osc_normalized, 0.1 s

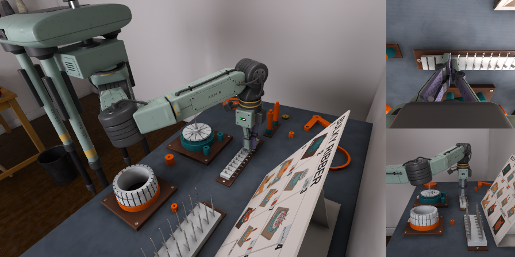R 730 114 37, 0 0 -100, 0 -100 0, 1. Base. Camera 983 -438 516, -55 62 -55, 79 60 -11

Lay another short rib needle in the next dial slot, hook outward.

[0.001, -0.001, 0.008, 0.000, 0.000, 0.000, 1.00, 0.000, 0.000, 0.000]
